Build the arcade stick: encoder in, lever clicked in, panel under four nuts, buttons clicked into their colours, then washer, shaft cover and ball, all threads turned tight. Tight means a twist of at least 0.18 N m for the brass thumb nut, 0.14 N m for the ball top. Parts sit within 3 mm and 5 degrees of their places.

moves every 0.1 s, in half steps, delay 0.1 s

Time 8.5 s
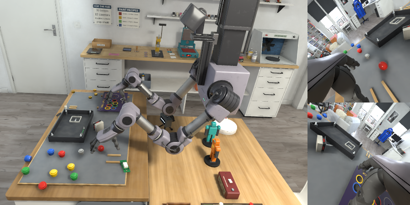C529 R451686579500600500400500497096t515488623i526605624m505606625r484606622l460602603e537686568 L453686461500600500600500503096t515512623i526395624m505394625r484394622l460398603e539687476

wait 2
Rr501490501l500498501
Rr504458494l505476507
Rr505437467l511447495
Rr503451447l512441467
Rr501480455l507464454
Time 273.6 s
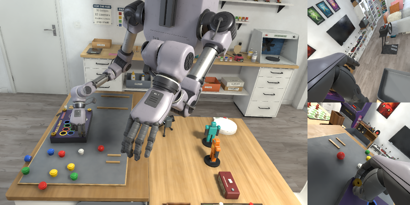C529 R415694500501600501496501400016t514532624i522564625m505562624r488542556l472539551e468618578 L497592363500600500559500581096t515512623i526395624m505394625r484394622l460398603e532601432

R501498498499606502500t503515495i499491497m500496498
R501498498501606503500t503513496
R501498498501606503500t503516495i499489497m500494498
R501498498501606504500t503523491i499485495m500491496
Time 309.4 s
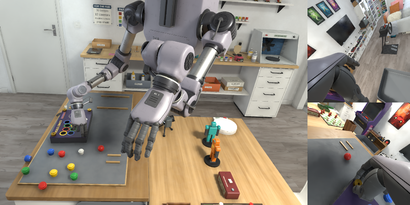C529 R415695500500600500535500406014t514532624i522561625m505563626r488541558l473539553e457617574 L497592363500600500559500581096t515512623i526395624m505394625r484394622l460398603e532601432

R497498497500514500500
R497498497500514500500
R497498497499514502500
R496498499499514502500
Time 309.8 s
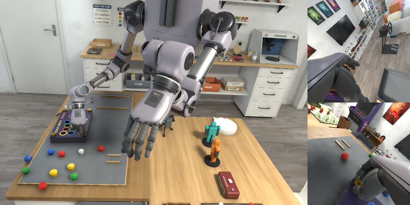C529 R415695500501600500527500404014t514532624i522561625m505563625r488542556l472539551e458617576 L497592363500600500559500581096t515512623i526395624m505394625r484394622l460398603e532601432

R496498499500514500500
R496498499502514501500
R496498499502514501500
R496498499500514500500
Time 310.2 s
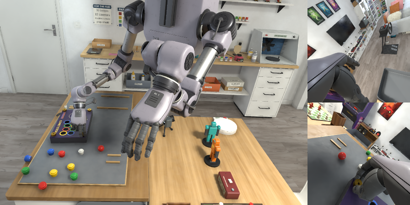C529 R415695500500600500515500401014t514533624i522561625m505563626r488542556l472539551e461617577 L497592363500600500559500581096t515512623i526395624m505394625r484394622l460398603e532601432

R496498499499512502500
R496498499499512502500
R496498499500514500500
R496498499502514501500
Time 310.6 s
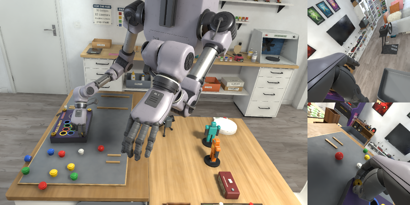C529 R415695500500600499507499400014t514533624i522561625m505563626r488542556l472539551e463617578 L497592363500600500559500581096t515512623i526395624m505394625r484394622l460398603e532601432

R496498499502514501500
R496498499499514502500
R496498499499514502500
R496498499500514500500
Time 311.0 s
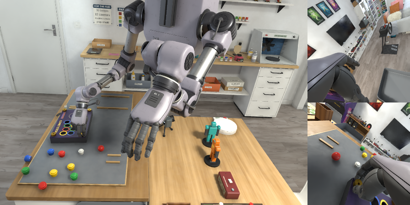C529 R415695500500600500496500400014t514533624i522561625m505563626r488542556l472539551e466618578 L497592363500600500559500581096t515512623i526395624m505394625r484394622l460398603e532601432

R496498499500514500500
R496498499502512501500
hold
hold
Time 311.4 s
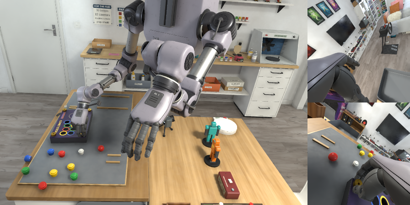C529 R415695499501600500487500401014t514532624i522561625m505563626r488542556l472539551e469618578 L497592363500600500559500581096t515512623i526395624m505394625r484394622l460398603e532601432

R496498501499502502500
hold
hold
R496498501500506500500
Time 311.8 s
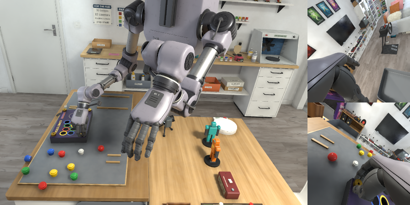C529 R415695499500600500486500401014t514533624i522561625m505563626r488542556l472539551e469618578 L497592363500600500559500581096t515512623i526395624m505394625r484394622l460398603e532601432

R496498501500512500500
R496498501502516501500
R496498499502516501500
hold
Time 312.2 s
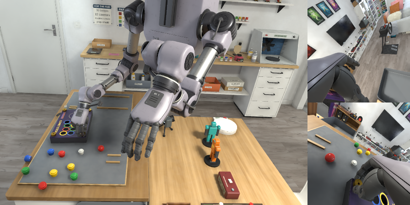C529 R416695499500600500478500403014t514533624i522561625m505563626r488542556l472539551e471619578 L497592363500600500559500581096t515512623i526395624m505394625r484394622l460398603e532601432

R496498501500504500500
hold
hold
R496498501501506503500
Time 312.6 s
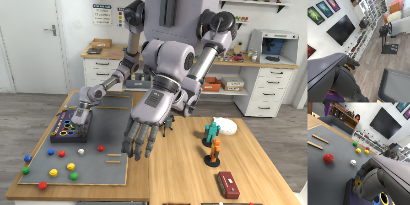C529 R416695499501600500475500403014t514533624i522561625m505563626r488542556l472539551e472619578 L497592363500600500559500581096t515512623i526395624m505394625r484394622l460398603e532601432

R496498501501514503500t512551465r500501500l500501500
R496498501500518500500
R497498501500516500500
hold
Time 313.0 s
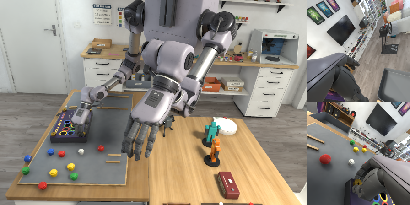C529 R415695499500600499464500407014t516533624i522561625m505563625r488543556l472540551e476620577 L497591363500600500559500581096t515512623i526395624m505394625r484394622l460398603e532601432

hold
R497498501
hold
Rt506541477i498478490m500477487
Rt502516495i499492498m500491497
R497498501502494501500t500499500i500501500m500500501
R497500501502458501500m500501500
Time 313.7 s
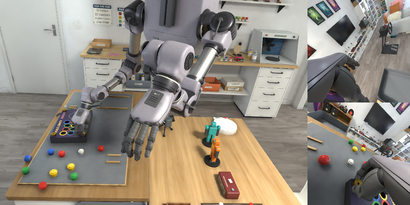C529 R415695499500600499464499407015t516532624i522561625m505563626r488543556l472540551e476620577 L497591363500600500559500581096t515512623i526395624m505394625r484394622l460398603e532601432

R499500502501420498500
R497500503501400498500t500500499i500500499m500501499
R499500502500400500500t499498499i500501499m500503499
R500498500499398497500t499494499i500505499m500506499r500499503l500499502
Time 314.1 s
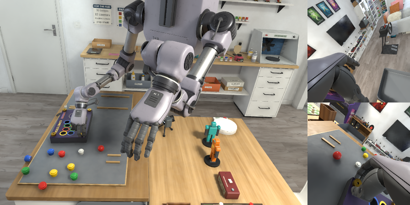C529 R415695500499600501521501402021t517529624i522565625m505565626r488543556l472540551e459618575 L497592363500600500559500581096t515512623i526395624m505394625r484394622l460398603e532601432

R500498500499396497500t499493500i501507500m500507499r500499505l500499504
R498498499501398498500t499496501i500505501m500503500r500499505l500499504
R501498498501398498500t499500501i500500501m500499501r500499505l500499505
R501498498501396498500r500499505l500499504
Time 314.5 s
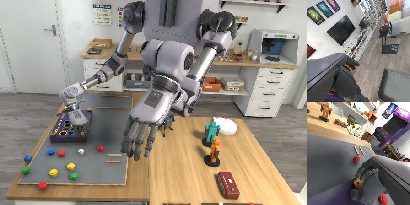C529 R415695500499600500582501443033t516523624i523571625m505571625r488541561l473539555e450619557 L497592363500600500559500581096t515512623i526395624m505394625r484394622l460398603e532601432

R501498498503396499500r500499504l500499503
R501500498503398499500l500499502
R501500498503404499500
R503498497503438499500
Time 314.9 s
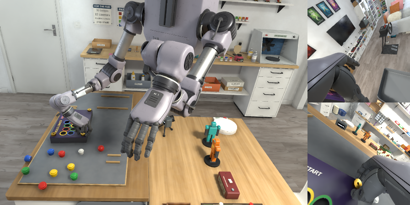C529 R414695500499600499599501515030t515524624i522569626m505570626r489540566l473538559e451620536 L497592363500600500559500581096t515512623i526395624m505394625r484394622l460398603e532601432

R503498499503478499500
hold
hold
hold
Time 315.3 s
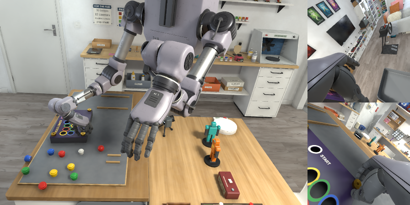C529 R414694500500600500594500533030t515524624i522569626m505569626r489540566l473537559e451620533 L497592363500600500559500581096t515512623i526395624m505394625r484394622l460398603e532601432

hold
Rt500503500i500495500m500496500
Rt500505500i499494500m500494500
Ri499494500m500494500
R500500500500502500500t500504500i500496499m500495499
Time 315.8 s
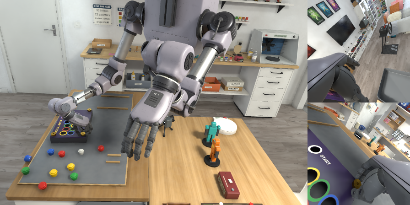C529 R415694500500600500594500533024t515527624i522565626m505566626r489540566l473537559e452620533 L497592363500600500559500581096t515512623i526395624m505394625r484394622l460398603e532601432

Rt500501500m500498499
R500500500t500505499i500496499m500497499r500500499l500500499
R500500500500502500500t501510497i500495499m500496498r500500497l500500497
R500500500500506500500t501511497i500494499m500495498
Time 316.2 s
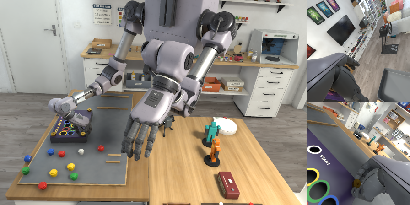C529 R415694500500600500595500532019t515528625i522563625m505563625r489540565l473537559e452620533 L497592363500600500559500581096t515512623i526395624m505394625r484394622l460398603e532601432

R500500500500522500500t501511497i499493498m500494498r500500497l500500497
R500500500500542500500r500500497
R500500500500568500500l500500498
R500500500499588502500t503511497r500500497l500500498
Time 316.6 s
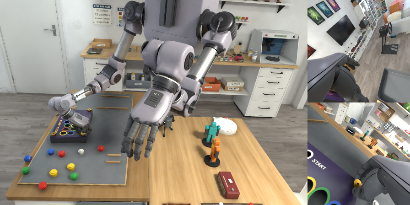C529 R415695500500600501600500509018t513529624i522563625m505562625r489540561l473537555e450620537 L497592363500600500559500581096t515512623i526395624m505394625r484394622l460398603e532601432

R499500502498598499500
R501500504498600499500t506510498m500497499r500501497l500501498
R501500504498600499500
R503500505498602499500t508511497r500501498l500501498
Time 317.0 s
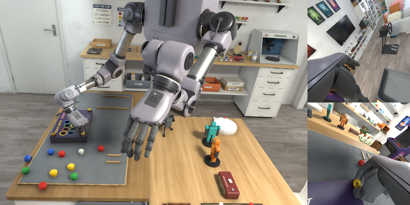C529 R415695500500600501575501434018t514529624i522562625m505562625r488541557l473538553e451619562 L497591363500600500559500581096t515512623i526395624m505394625r484394622l460398603e532601432

R500500500497600501500
R500500500499602502500t504511497m500494497r500501499l500501499
R500500500499600502500
R498500499499600502500t500509498m500492497r500501500l500501499
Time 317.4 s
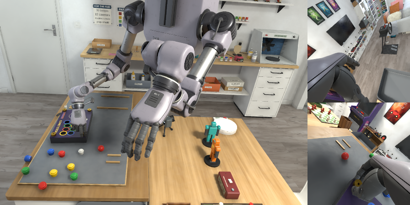C529 R415695500501600501519501402017t517531624i522561625m505564626r488542556l472539551e458617575 L497592363500600500559500581096t515512623i526395624m505394625r484394622l460398603e532601432

R496500501499598502500
R494500500499596502500i500497499l500501500
R493498502501578504500
R494498504501556503500
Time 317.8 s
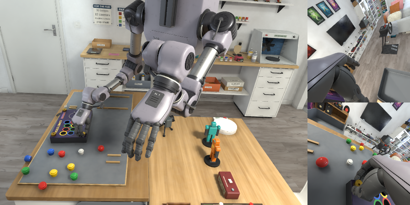C529 R415694499501600500446500416017t516531624i522561625m505564626r488543556l472540551e481621575 L497591362500600500559500581096t515512623i526395624m505394625r484394622l460398603e532601432

R497500503501530503500t500507498m500492497
Rt501509498i500496499
R499500504502502501500
Rt501510497
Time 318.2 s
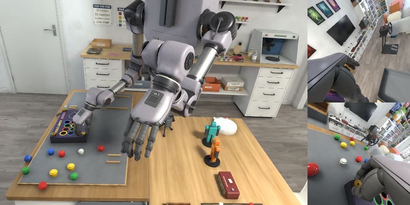C529 R415694499500600499435499424018t515530624i522561625m505564626r488543556l472540551e485621573 L497591363500600500559500581096t515512623i526395624m505394625r484394622l460398603e532601432

Rt501507498i500497499m500494497
R499502504t500502499i500499499m500498499
R499502504503494499500t500499500i500501500m500501500
R498502506503464499500
R498502506503430499500t500499500i500501500
R497500503500416500500t500499500m500501500
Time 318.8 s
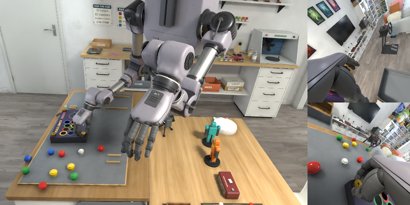C529 R415694499500600500450500414021t515529624i522564625m505566626r488543556l472540551e478620576 L497591363500600500559500581096t515512623i526395624m505394625r484394622l460398603e532601432

R499500502501412498500t500497500i500502500m500503500
R502500501501410498500t500495500i500505500m500504500r500499503l500499502
R500500500499412497500t500496500i500505499r500498506l501498505
R500500500499410497500t500498500m500501499r500498506l501498506
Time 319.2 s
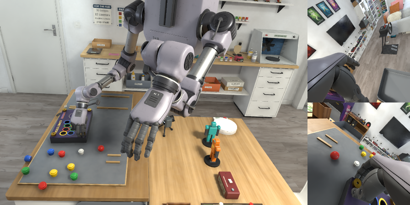C529 R415695500499600501512501401029t515525624i522568625m505569626r488542558l472540552e461617576 L497592363500600500559500581096t515512623i526395624m505394625r484394622l460398603e532601432

R500498500499418497500i500501500r500499505l500499505
R501498498499448497500r500499504l500499503
R501498498l500500502
R502498501501494498500i500499500
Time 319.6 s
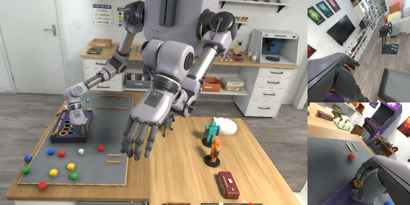C529 R415695500499600500555500417031t515524624i523570625m505569625r489540565l473538558e454618570 L497591363500600500559500581096t515512623i526395624m505394625r484394622l460398603e532601432

Rr500500501l500500501
Rt500501500
Ri500499500m500499500
Rt500505500i500496500m500495500
R500500500500502500500
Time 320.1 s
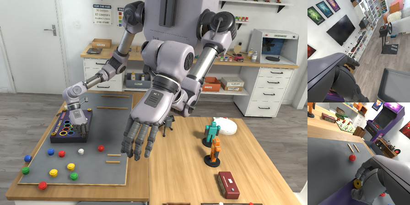C529 R415694500500600500557500418030t515524624i522569625m505569625r489540566l473538559e453618569 L497592363500600500559500581096t515512623i526395624m505394625r484394622l460398603e532601432

Rt500504500i500496500m500495500
Rt500504500i500496500m500495500
R501500498500502500500t500499500i500496500m500499500
Rt500501500i500501500
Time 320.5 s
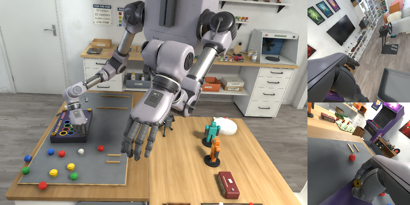C529 R415694500500600500556500417021t515528624i522564625m505564626r489540566l473538559e453618570 L497592363500600500559500581096t515512623i526395624m505394625r484394622l460398603e532601432

Rt502523492i499491497m500490495r500500499l500500499
R500500500500502500500t505543479i498480492m500480490r500500497l500500497
R500500500500506500500t509553465i498472486m500473484
R501500498500512500500t509551467r500500497l500500498
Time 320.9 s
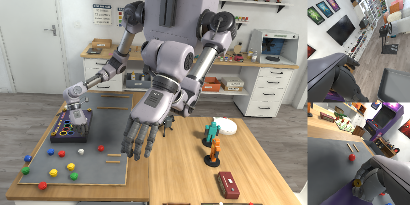C529 R415694500500600500554500416016t513531624i522563625m505562625r489540564l473538557e454618570 L497592363500600500559500581096t515512623i526395624m505394625r484394622l460398603e532601432

R501500498500514500500t511551466i498471486m500473484r500500497l500500498
R501498498500514500500i498472487m500473485r500500497l500500498
R501498498500514500500t515550466r500500497l500500498
R500500500500514500500
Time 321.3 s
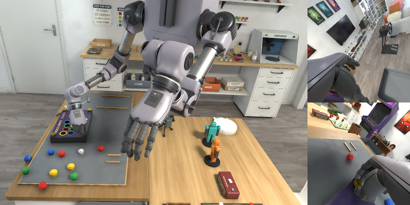C529 R415695500500600500545500411014t508532623i522561624m505562624r489540560l473538555e455617572 L497592363500600500559500581096t515512623i526395624m505394625r484394622l460398603e532601432

R498500499500514500500m500473484r500501497l500501498
R500498500500514500500
R500498500500514500500
R500500500500514500500t518550466r500501499l500501498
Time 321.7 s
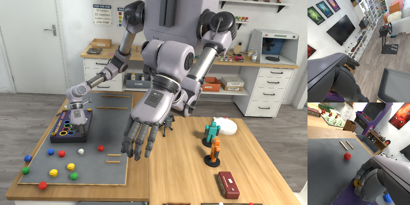C529 R415694500500600500536500407014t508532623i522561624m505562625r488541557l473539553e457617574 L497592363500600500559500581096t515512623i526395624m505394625r484394622l460398603e532601432

R498500499499514502500
R498498499499516502500
R500500500500516500500t518551465r500502499l500501499
R500500500500514500500
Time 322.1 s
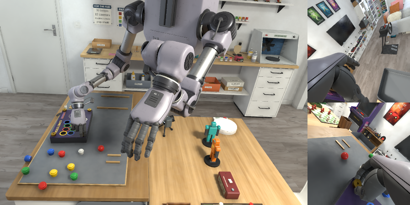C529 R415694500500600500526500403014t509532623i522562625m505562625r488542556l472539551e459617576 L497592363500600500559500581096t515512623i526395624m505394625r484394622l460398603e532601432

R500500500500514500500
R502500501502516501500
R502500501502516501500
R502500501500514500500
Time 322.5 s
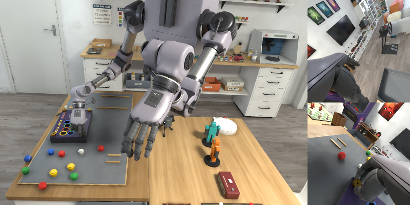C529 R415694500500600500518500402015t511532623i522562625m505562624r488543556l472540550e461617577 L497592363500600500559500581096t515512623i526395624m505394625r484394622l460398603e532601432

R502500501500510500500t518551464i498472486
hold
hold
hold
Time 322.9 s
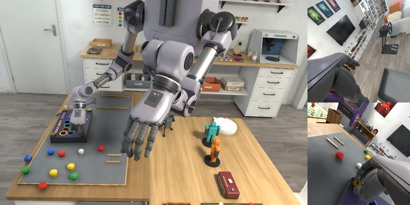C529 R414694499500600500512500401015t512532623i522562625m505561624r488543556l472540550e462617577 L497591363500600500559500581096t515512623i526395624m505394625r484394622l460398603e532601432

R504500501500508500500
R504500501500516500500
R504500499500518500500
R504500499501518498500
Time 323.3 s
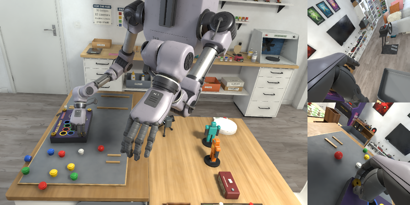C529 R414694499499600500507500400015t513532623i522562625m505561624r488543556l472540550e463618578 L497591363500600500559500581096t515512623i526395624m505394625r484394622l460398603e532601432

hold
R504500501500506500500
hold
hold
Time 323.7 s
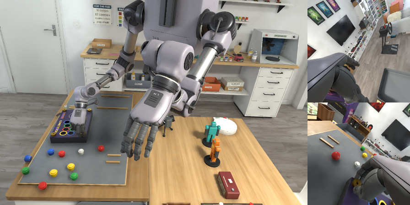C529 R414694499500600500500500400015t513532623i522562625m505561624r488543556l472540550e465618578 L497591363500600500559500581096t515512623i526395624m505394625r484394622l460398603e532601432

Rt510530487i499484494m500486494
Rt500501500i500499500m500499500
Rt500499500i500501500m500501500
R502500501
Rt502501499i500501499m500500499
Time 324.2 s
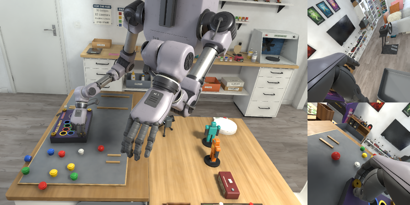C529 R415694499500600500499500400020t511529624i522564625m505563625r488543556l472540550e465618578 L497591363500600500559500581096t515512623i526395624m505394625r484394622l460398603e532601432

Rt502500500i500501500
Rt502497499i500505500m500504499
Rt503492500i501509500m500509500r500498504l500499504
Rt503489500i501511500m500513500r500497506l500499505
Rt501493501m500508501r500498507l500499505
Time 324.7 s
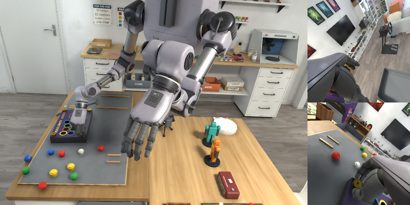C529 R415694500500600500499500400028t514525623i522569625m505568624r488543557l472540551e465618578 L497592363500600500559500581096t515512623i526395624m505394625r484394622l460398603e532601432

Ri500503501m500502501r500499506l500499504
Ri500499500l500499504
R500492500t500501500i500498500m500499500r500500502l500499503
R500476500r500500501
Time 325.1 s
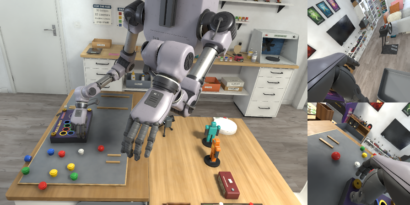C529 R415694499500600500499500400043t515518624i523576625m505575626r489540565l473538558e465618578 L497592363500600500559500581096t515512623i526395624m505394625r484394622l460398603e532601432

R500466500
R500462500
R500470500
hold
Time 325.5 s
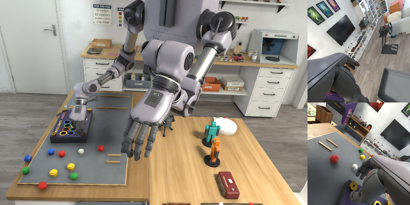C529 R415687499500600500499500400041t515519624i523575625m505575625r489540566l473538559e464616582 L497592363500600500559500581096t515512623i526395624m505394625r484394622l460398603e532601432

hold
hold
B499496503
B498487514
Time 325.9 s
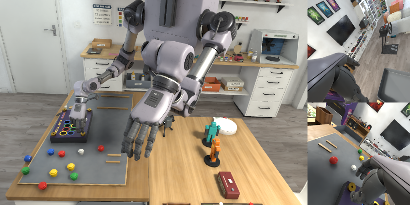C529 R415686499500600500499500400041t515519624i523575625m505575625r489540566l473538559e463616582 L497591363500600500559500581096t515512623i526395624m505394625r484394622l460398603e532601433

B496474529
B494461543
B492450553
B492442561
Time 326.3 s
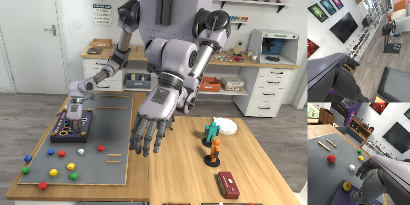C529 R408686497500600500509500400041t515519624i523575625m505575625r489540566l473538559e445616585 L504591369500600500551500586096t515512623i526395624m505394625r484394622l460398603e531601444

B492439566
B492440565
B492443562
B493450555
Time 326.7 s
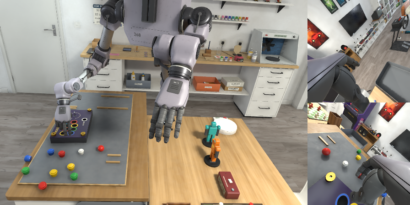C529 R397686492500600500525500403041t515519624i523575625m505575625r489540566l473538559e422616585 L512591382500600500535500594096t515512623i526395624m505394625r484394622l460398603e528601458

B494460545
B495472531
B498486515
hold
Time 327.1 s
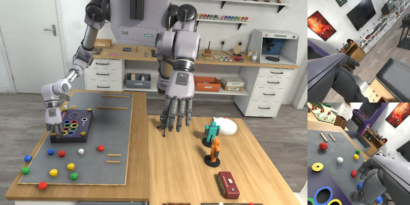C529 R387686486500600500539500408041t515519624i523575625m505575625r489540566l473538559e399616581 L518592394500600500521500598096t515512623i526395624m505394625r484394622l460398603e522601472

hold
R502500501
hold
hold
